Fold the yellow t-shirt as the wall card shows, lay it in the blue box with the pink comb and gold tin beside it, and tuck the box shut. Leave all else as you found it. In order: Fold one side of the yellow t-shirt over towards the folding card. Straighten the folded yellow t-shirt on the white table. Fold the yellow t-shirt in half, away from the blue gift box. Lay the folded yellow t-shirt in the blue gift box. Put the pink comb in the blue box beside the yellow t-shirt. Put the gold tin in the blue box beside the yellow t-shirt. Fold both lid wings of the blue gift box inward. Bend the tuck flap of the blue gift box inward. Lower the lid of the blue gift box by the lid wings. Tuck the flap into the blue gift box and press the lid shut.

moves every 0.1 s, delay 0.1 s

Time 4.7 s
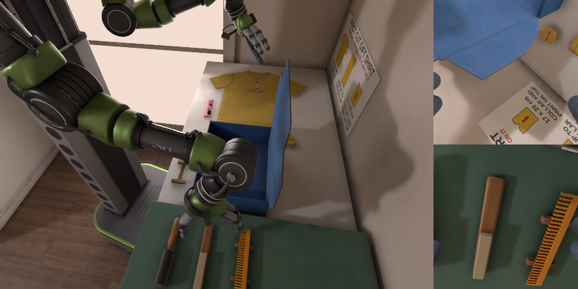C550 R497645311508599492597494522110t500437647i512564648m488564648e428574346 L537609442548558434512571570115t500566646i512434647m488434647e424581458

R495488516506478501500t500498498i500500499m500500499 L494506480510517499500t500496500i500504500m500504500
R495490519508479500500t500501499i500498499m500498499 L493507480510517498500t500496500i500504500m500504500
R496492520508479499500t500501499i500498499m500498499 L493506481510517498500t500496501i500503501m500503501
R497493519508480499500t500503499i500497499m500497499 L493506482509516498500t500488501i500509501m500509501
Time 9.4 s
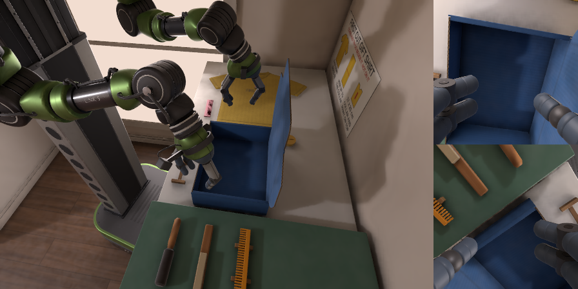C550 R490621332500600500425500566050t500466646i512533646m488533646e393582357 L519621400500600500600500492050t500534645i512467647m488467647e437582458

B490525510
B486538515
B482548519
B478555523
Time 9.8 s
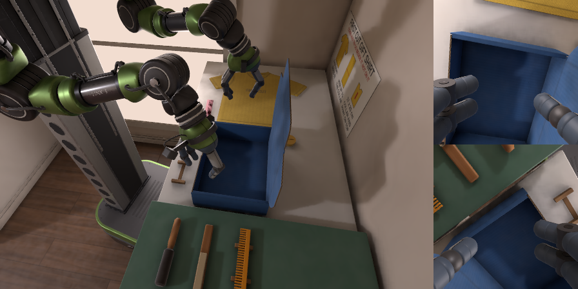C550 R493621347500600500422500563050t500466646i512533646m488533646e396582373 L520621416500600501600500495050t500534645i512467647m488467647e435582475

B477558524
B477558524
B478555522
B481548520
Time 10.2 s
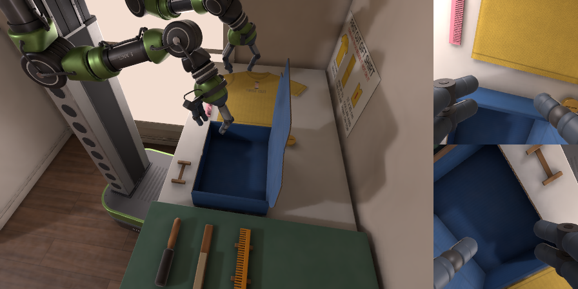C550 R498621383500600499418501557050t500466646i512533646m488533646e399582399 L520621453500600500600500502050t500534645i512467647m488467647e432582504

B485539517
B489528512
B494516507
hold
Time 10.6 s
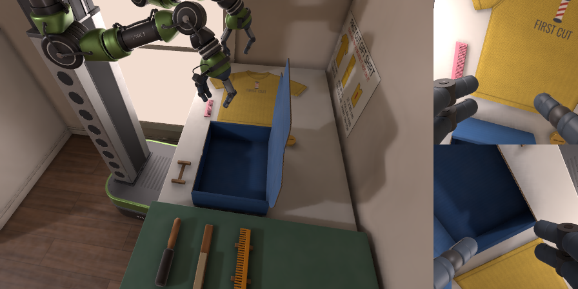C550 R500621403500600499416501554050t500466646i512533646m488533646e400582412 L518621474500600499600500506050t500534645i512467647m488467647e429582517

hold
B500500500
B499502501
B498504501
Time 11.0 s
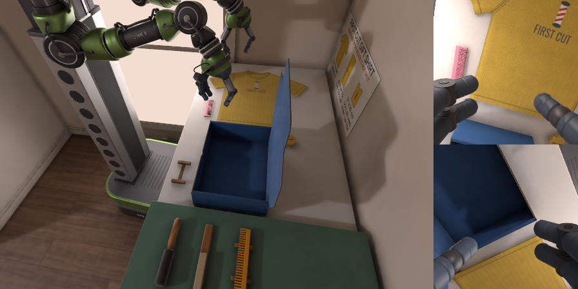C550 R500621402500600500416500554050t500466646i512533646m488533646e400582414 L519621474500600500600500507050t500534645i512467647m488467647e429582519

B498506502
B498506502
B498506502
B497507502
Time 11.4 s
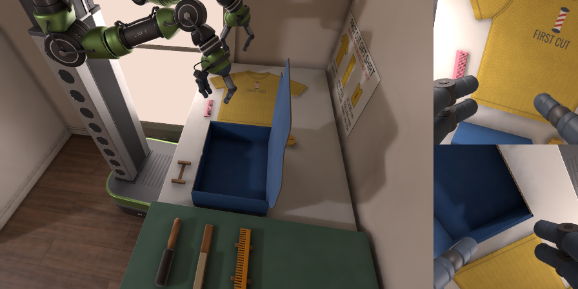C550 R500621407500600500415501553050t500466646i512533646m488533646e400582416 L518621479500600500600500507050t500534645i512467647m488467647e428582522

B497508503
B497508504
B497508504
B497509504
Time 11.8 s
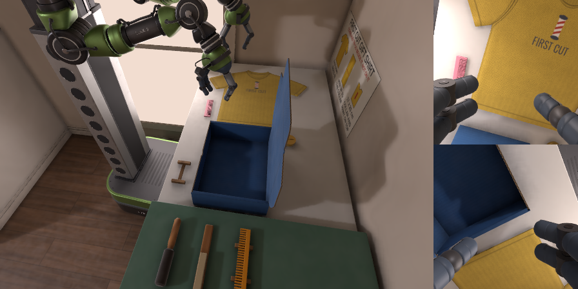C550 R500621411500600500415500552050t500466646i512533646m488533646e400582420 L518621482500600500600500508050t500534645i512467647m488467647e427582526

B497509503
B496509504
B496510504
B496510504
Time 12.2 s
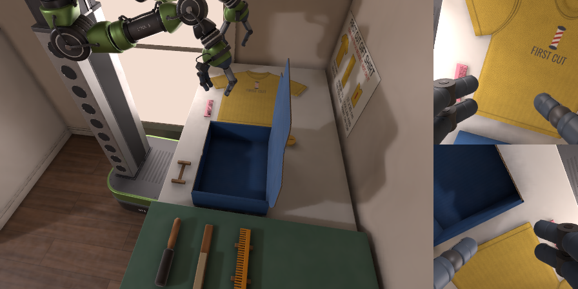C550 R501621416500600500414500552050t500466646i512533646m488533646e400582423 L517621488500600500600500509050t500534645i512467647m488467647e427582529

B496510504
B496510504
B496511504
B496511504
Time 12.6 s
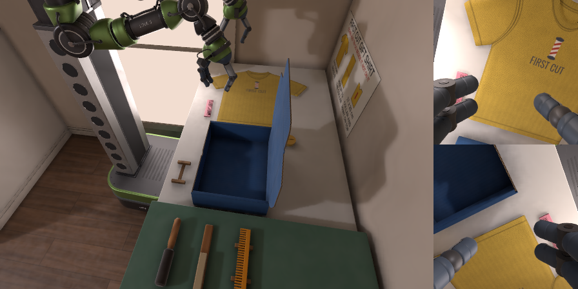C550 R501621421500600500414500550050t500466646i512533646m488533646e400582428 L516621494500600500599500510050t500534645i512467647m488467647e425582534

B497510505
B497509504
B497509504
B496509503
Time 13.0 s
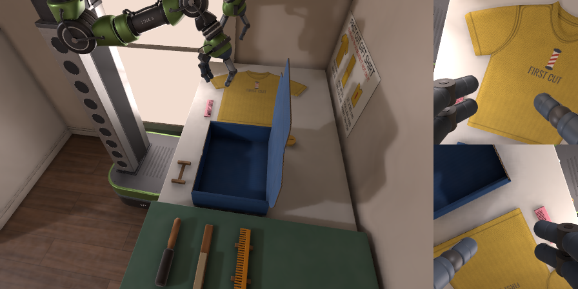C550 R501621428500600500413500549050t500466646i512533646m488533646e401582433 L516621501500600500599500512050t500534645i512467647m488467647e424582540

B497509503
B497508503
B497507503
B497506503
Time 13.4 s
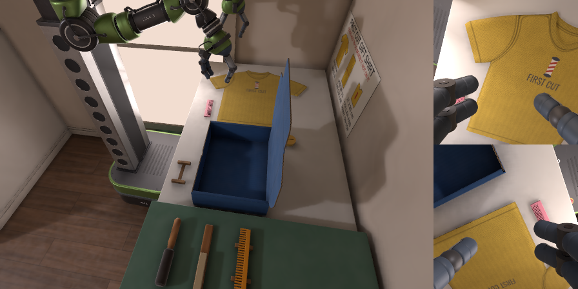C550 R501621433500600500413500548050t500466646i512533646m488533646e400582437 L515621505500600500599500513050t500534645i512467647m488467647e423582544

B498506503
B498505502
B499504502
B499503501
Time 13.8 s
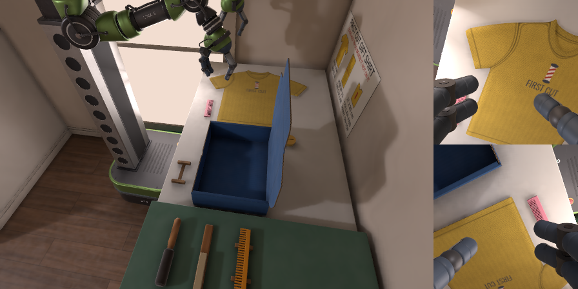C550 R501621436500600500412500548050t500466646i512533646m488533646e401582440 L514621509500600500599500513050t500534645i512467647m488467647e422582547

B499503501
hold
hold
hold
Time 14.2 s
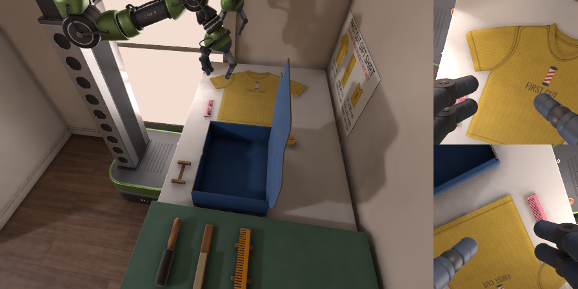C550 R501621438500600500412500548050t500466646i512533646m488533646e401582440 L514621510500600500599500514050t500534645i512467647m488467647e422582548

hold
hold
hold
hold
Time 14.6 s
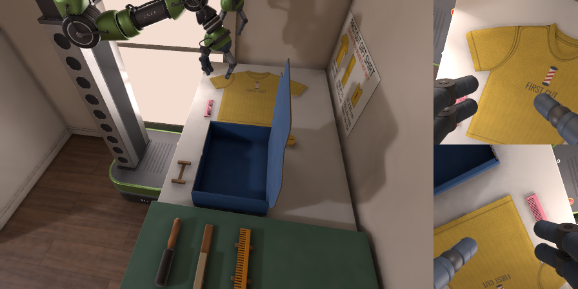C550 R501621437500600500412500548050t500466646i512533646m488533646e401582440 L514621510500600500599500514050t500534645i512467647m488467647e422582548

hold
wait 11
R499501500 L499501500
R499506500e501507500 L499506500e501507500
R499515500e501516500 L499515500e501516500
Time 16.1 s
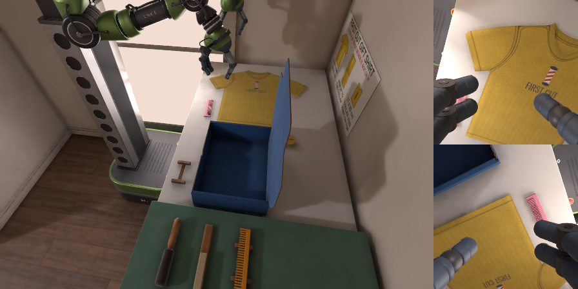C550 R501622437500600500412500548050t500466646i512533646m488533646e400582440 L514621510500600500599500514050t500534645i512467647m488467647e422582548

R499524500e500524500 L499524501e500524500
R499531500e500527500 L499531500e500527500
R499531500e500527500 L499531500e500527500
R499530501e500527500 L499530500e500527500
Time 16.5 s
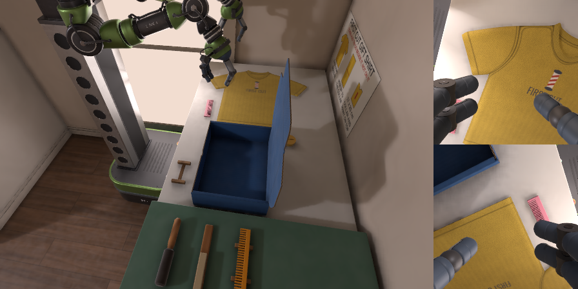C550 R501631437500600500412500548050t500466646i512533646m488533646e400591440 L514631510500600500599500514050t500534645i512467647m488467647e422591548

R499527501e500527500 L499527500e500527500
R499526501e500527500 L499527501e500527500
R499525500e501527500 L499525501e500527500
R499522500e501527500 L499523501e501527499
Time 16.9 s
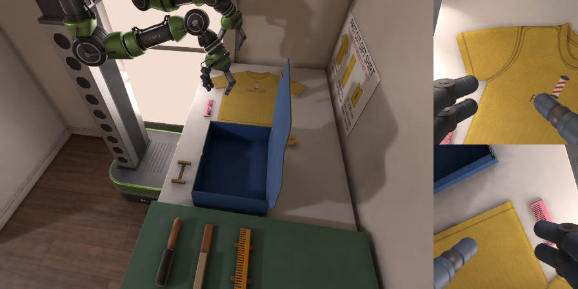C550 R501641437500600500412500548050t500466646i512533646m488533646e400600440 L514640510500600500599500514050t500534645i512467647m488467647e422600548

R499516500e502524500 L499516500e502524499
hold
hold
L499500500
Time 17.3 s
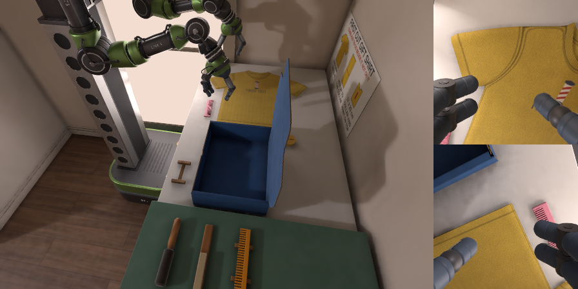C550 R501645437500600500412500548050t500466646i512533646m488533646e401606440 L514644510500600500599500514050t500534645i512467647m488467647e422606548

hold
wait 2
R509514505500497500500 L508513506500502500500
R519527509500493500500 L517527513500504500500
R527537512500490500500 L524538518500506500500
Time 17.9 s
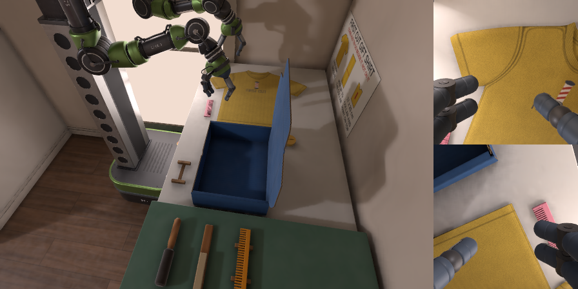C550 R502647438500600500411500546050t500466646i512533646m488533646e402606440 L515646511500600500599500512050t500534645i512467647m488467647e423606547

R530539513500490500500 L527540520500506500500
R530540514500490500500 L527541520500507500500
R528539513500490500500 L525539518500506500500
R519535509 L517535513
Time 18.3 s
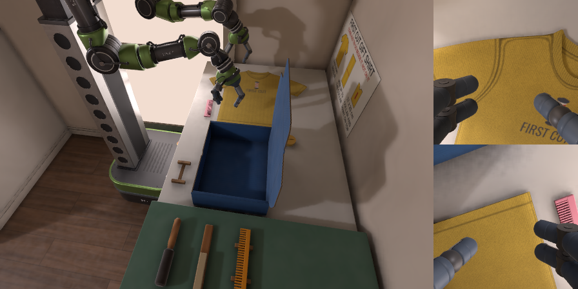C550 R511659442499600500407500537050t500466646i512533646m488533646e409605441 L523658516499600500600501506050t500534645i512467647m488467647e426606547

R509530505 L508530507500502499500
R502527502501499499500 L502527502
R499524500 L499524501
R499516500 L498517500
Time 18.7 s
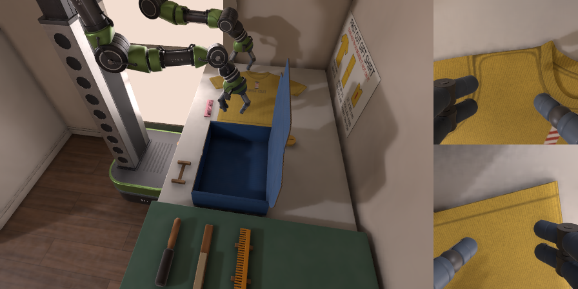C550 R516671445499600500405499531050t500466646i512533646m488533646e414605442 L528671520500600500600500502050t500534645i512467647m488467647e429605546

R499508500
hold
hold
hold
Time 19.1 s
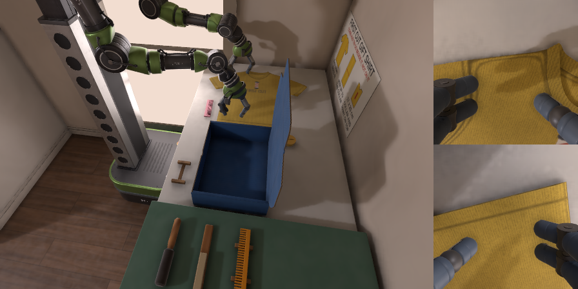C550 R516674445500600500405500531050t500466646i512533646m488533646e414605442 L528674520500600500600500502050t500534645i512467647m488467647e429605546

R499501500 L499501500
R499503500 L499503500
R499505500 L499504500
R499505500 L500505500
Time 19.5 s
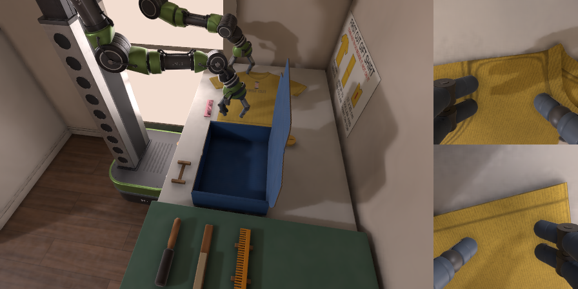C550 R516675445500600500405500531050t500466646i512533646m488533646e415605442 L528675520500600500600500502050t500534645i512467647m488467647e429605546

R499505500 L500505500
R499504500 L499504501
R499503500 L499503501
hold
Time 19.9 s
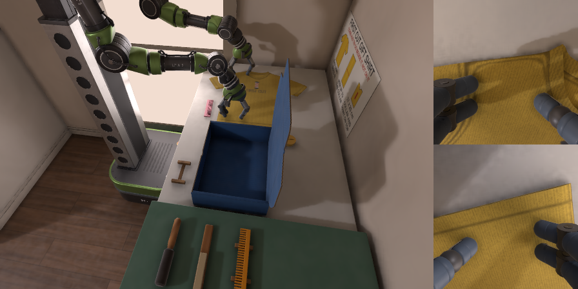C550 R516677444500600500405500531050t500466646i512533646m488533646e415605442 L528677520500600500600500502050t500534645i512467647m488467647e429605546

L499500500
hold
hold
R499500500 L499500500
R499501500 L499501500
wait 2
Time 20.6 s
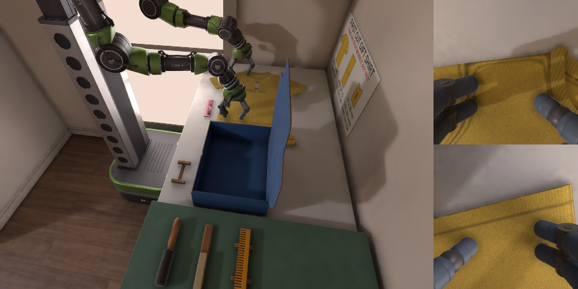C550 R516677444500600500405500531050t500466646i512533646m488533646e415605442 L528677520500600500600500502050t500534645i512467647m488467647e429605546

hold
R499501500 L499501500
Lm500499500
R499501500 L499501500
hold
Li500499500
Rt500501500 Lm500499500
Ri500500501m500500501 L499501500
R499501500
Rt500504499i500498500m500498500 Lt500497500i500503500m500502500
Rt500512497i500491498m500491498 Lt500489498i500508499m500508499
Rt500519495i500485497m500486497 Lt500483495i500513497m500513497
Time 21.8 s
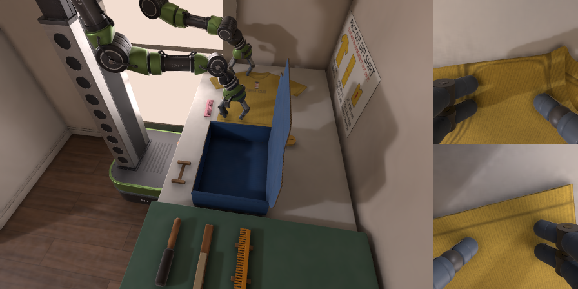C550 R516677445500600500405500531047t500468645i512532647m488532647e415605442 L528677520500600500600500502048t500533645i512468647m488468646e430605546

Rm500487497 Lt500484495i500513497m500513497
Rt500509498i500491499m500491499 Lt500491498m500509499
Rt500502501i500496500 Lt500498501i500504500m500504500
Rt500499502i500499501m500499501 Lt500502502i500500501m500501501
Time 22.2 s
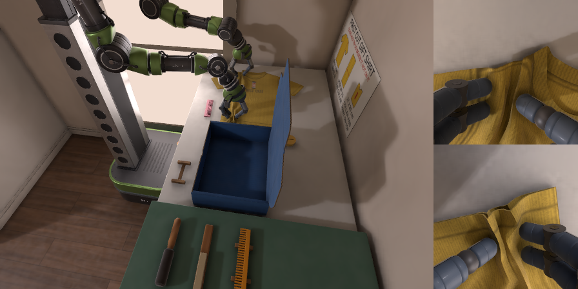C550 R516678444500600500405500531018t500484641i512519644m488519644e415605442 L528678520500600500600500502019t500517641i512481644m488480644e430605546

Rt500494503i500503502m500503502 Lt500505503i500496502m500497502
Rt500490503i500507502m500507502 Lt500509503i500493502m500493502
Rt500490503i500508502m500508502 Lt500509503i500493502m500493502
Rt500491502i500508501m500508501 Lt500508501i500494501m500493501
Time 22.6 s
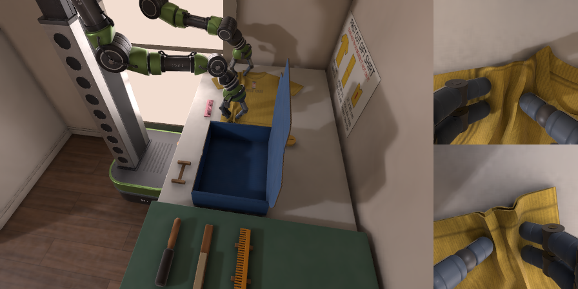C550 R516677444500600500405500531029t500477645i512522646m488523646e415605442 L528677520500600500600500502030t500524645i512477646m488477646e430605546

Rt500493501i500506501m500506501 Lt500506501i500495501m500494501
Ri500505501m500505501
Rt500496501
Rt500504499i500498499m500498499 Lt500497499i500502500m500502500
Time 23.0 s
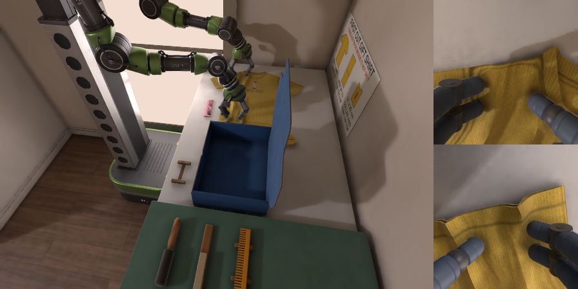C550 R516677444500600500405500531039t500471646i512527647m488528647e415605442 L528677520500600500600500502039t500529646i512473647m488473646e430605546

Rt500514496i500490497m500490497 Lt500486496i500510498m500510498
Rt500523492i500483495m500483495 Lt500477492i500518495m500518495
Rt500522491i500482495m500482495 Lt500477491i500519494m500519494
Rt500514495 Lt500487496i500512497m500513497
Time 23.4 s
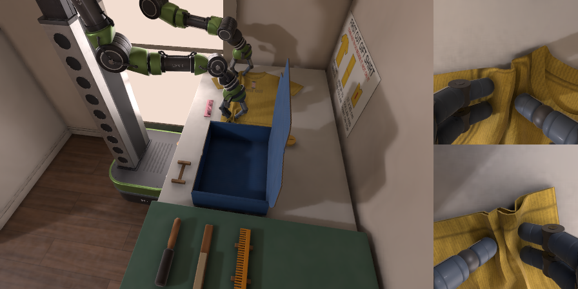C550 R516678444500600500405500531005t500491639i512513643m488513643e415605442 L528678520500600500600500502004t500509639i512488643m488488643e430605546

Rt500503501i500495500m500495500 Lt500498501i500504500m500504500
Rt500498503i500499501m500499501 Lt500502503i500500501m500500501
Rt500496503i500501502m500502502 Lt500505503i500498501m500498501
Rt500491504i500506503m500506503 Lt500509504i500493503m500494503
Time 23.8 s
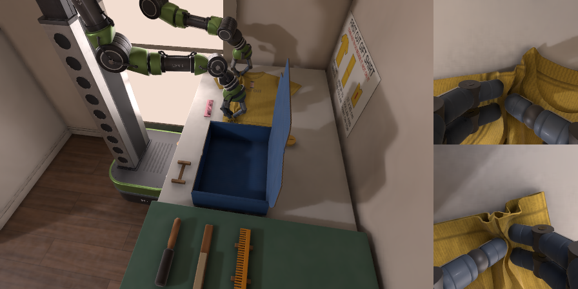C550 R516678444500600500405500531002t500491641i512511644m488511643e415605442 L528678520500600500600500502002t500509641i512490643m488490643e429605546

Rt500488504i500509503m500509503 Lt500512504i500491503m500491503
Rt500489503 Li500492503m500492503
Rt500492502i500507501m500506501 Lt500507503i500494502m500494502
Ri500506501m500504501 Lt500505502m500495501
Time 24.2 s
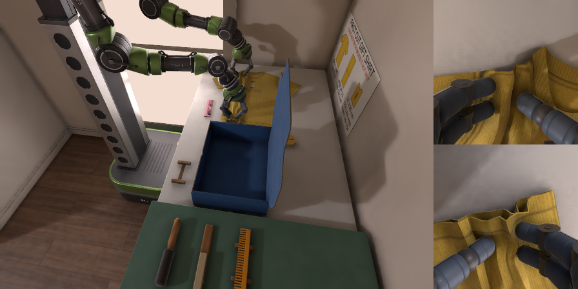C550 R516678444500600500405500531022t500479645i512518646m488518646e415605442 L528677520500600500600500502021t500520645i512482646m488482646e430605546

Rt500497501i500505501m500504501 Li500496501
Ri500502501m500502501 Lt500503501m500496501
Rt500504499i500497500m500497500
Rt500509497i500493498m500493498
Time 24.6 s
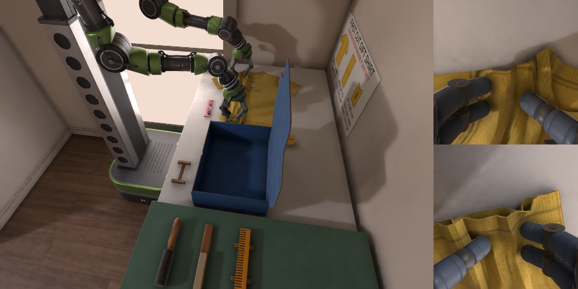C550 R516677444500600500405500531025t500478645i512520646m488520646e415604442 L528677520500600500600500502026t500522646i512479647m488479647e430605546

Rt500512496i500491497m500491497 Lm500499500
Rt500508497i500494498m500494498 Lt500502500i500499500
Rt500502500i500498500m500498500
Rt500498501i500501501m500501501
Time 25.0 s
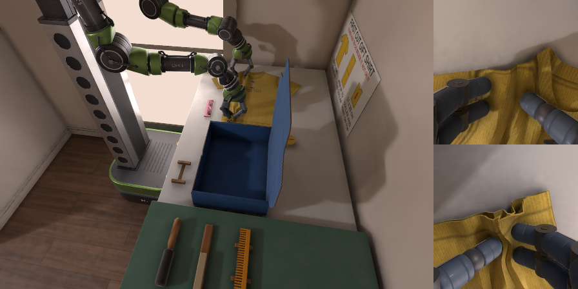C550 R516678444500600500405500531008t500488642i512513644m488513644e415605442 L528677520500600500600500502027t500522646i512479647m488479647e430605546

Rt500496502 Li500500499m500501500
Ri500502501m500502501 Lt500501500i500501500
Rt500497501m500502501 Li500499500
Rt500498501i500502501m500502501 Lt500496499i500503500m500503499
Rt500500501i500500501m500500501 Lt500489497i500508498m500508498
Rt500506498i500496499m500496499 Lt500481492i500514495m500514495
Rt500512495i500491497m500491497 Lt500476489i500519493m500519493
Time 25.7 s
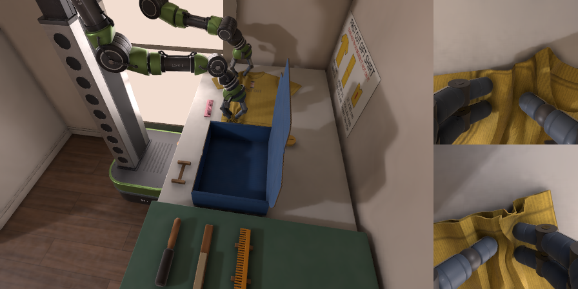C550 R516678444500600500405500531013t500484644i512515645m488514646e415605442 L528677520500600500600500502020t500519644i512482646m488482646e430605546

Rt500510497i500492498m500493498 Lt500483492
Rt500511496i500491497m500491497 Lt500488495i500512496m500512496
Rt500516492i500486494m500486494 Lt500487495
Rt500517491i500485494m500485494 Lt500487494i500513495m500512495
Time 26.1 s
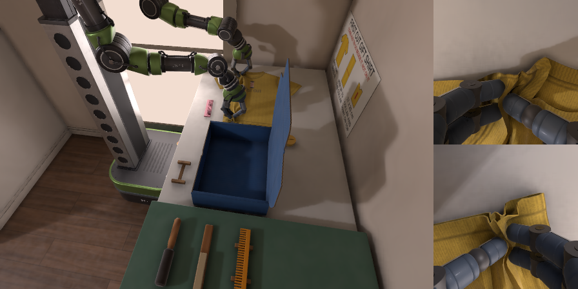C550 R516678445500600500405500531000t500494641i512508644m488507644e415605442 L528678520500600500600500502000t500506641i512491644m488491644e430605546

Rm500486494 Lt500486493m500513495
Rm500486494 Lt500485492i500514494m500514494
Ri500485493
Rt500516491m500486493 Li500515494
hold
hold
Lt500484492m500514494
hold
hold
Li500515493m500515493
hold
R500500500 Li500516493
hold
hold
Lt500483491
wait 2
R499495500 L499495500
R499489500 L499489500
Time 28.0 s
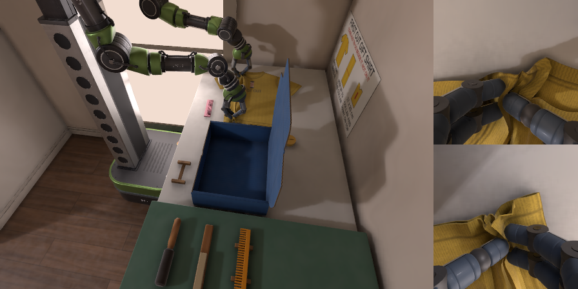C550 R516678445500600500405500531000t500494641i512507644m488507644e415604442 L528678520500600500600500502000t500506642i512491645m488492645e430605546

R499481500 L499480500
R499474500 L499474500
R499469499 L499469500
R499467500 L499468500
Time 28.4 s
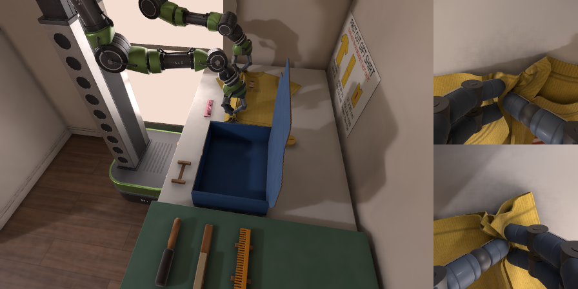C550 R516670444500600500405500531000t500494641i512507644m488507644e414605442 L528670520500600500600500502000t500506642i512491645m488492644e428605546

R499467500 L500467500
R500467500 L500467500
R500468500 L500467500
R500467500 L499467500
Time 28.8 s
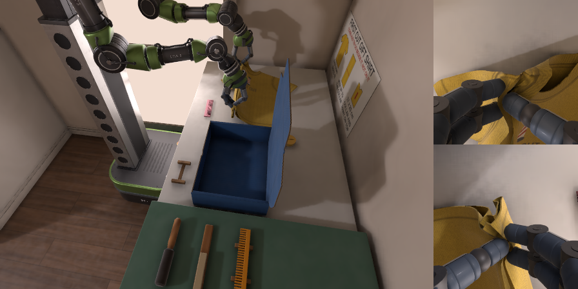C550 R516659444500600500405500531000t500494641i512507644m488507644e413605442 L528659520500600500600500502000t500506642i512491645m488492644e428605546

R499467500 L499467500
R499467500 L499467500
R499468500 L499468500
R499469500 L499470501
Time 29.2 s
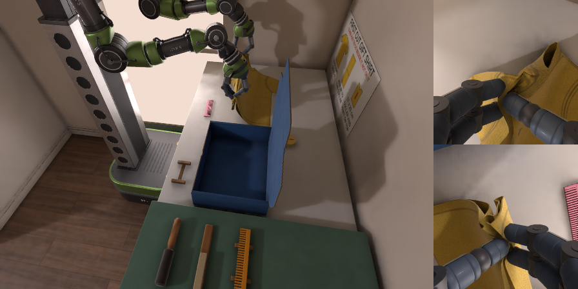C550 R516650444500600500405500531000t500494641i512507644m488507644e414605442 L528649520500600500600500502000t500506642i512491645m488492644e429605546

R499478500 L499478501
hold
hold
hold
